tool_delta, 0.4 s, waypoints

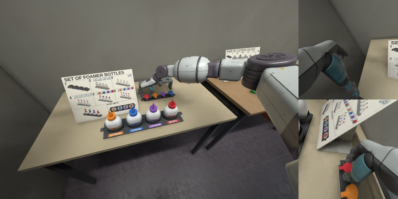R -22 535 607, 0 100 0, -97 0 26, 32, tips 22 32 153, 33 85 155, 9 85 154. L -563 175 257, 0 100 -1, 84 -1 -54, 119, tips 21 14 152, 30 -130 154, 6 -130 154. Base. Head -14 44. Camera 577, 0 69 72, 100 0 0

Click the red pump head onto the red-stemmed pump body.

R507487460500500500485t503532490i498485496m499484494 L500500500 B500500500
